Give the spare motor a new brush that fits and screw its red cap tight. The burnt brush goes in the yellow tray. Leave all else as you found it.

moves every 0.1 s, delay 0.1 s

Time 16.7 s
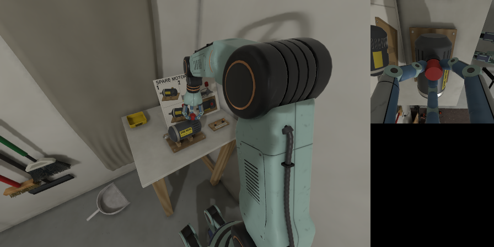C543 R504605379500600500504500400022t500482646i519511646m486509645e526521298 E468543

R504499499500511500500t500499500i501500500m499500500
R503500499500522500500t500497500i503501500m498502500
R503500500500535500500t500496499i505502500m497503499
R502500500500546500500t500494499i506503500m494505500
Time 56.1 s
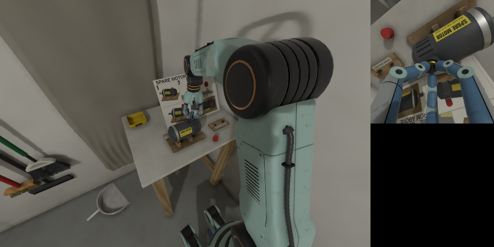C543 R504604379500600500413500550011t500489647i512507647m486508647e526521298 E468543

Rt500506499i494497499m505497499
Rt500501499i498499499m505497500
Rt500503498i496497498m502499499
Rt500506497i492495495m505496497
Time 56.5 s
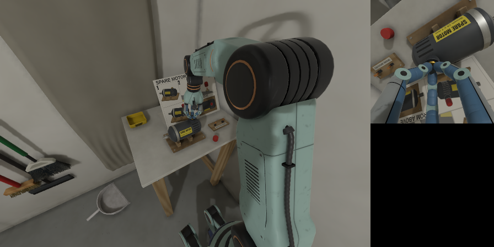C543 R504603379500600500413500550005t500491647i510506648m490506648e526521298 E468543

Ri492496496m504497497
hold
R501499500
R500495500
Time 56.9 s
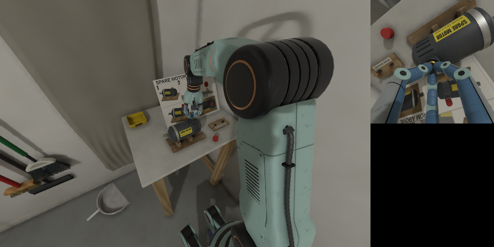C543 R504603379500600500413500550005t500492647i509506648m490506647e526521298 E468543

R500489500
R500486500
R498487500501500500500
R490490502504499501500
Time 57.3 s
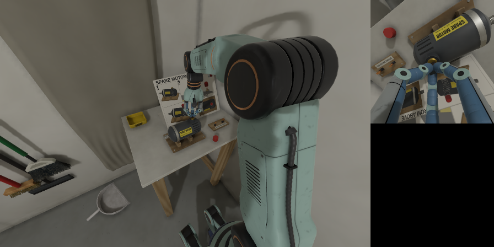C543 R504599379500600500413500550002t500493647i508505647m491506647e526520297 E468543

R481493504507497503500i496496497
R474498504511496504500
R471502505514496505500
R470505505515495506500
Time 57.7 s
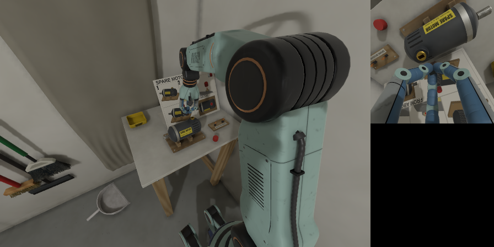C543 R495597381495599513411490545002t500493647i508505647m491506647e526518292 E468543

R468507506515493506500i495496497m505497497
R462508507512491505500i494496497m505496497
R457509509508490503500t500505498
R453511512505489501500m505496497
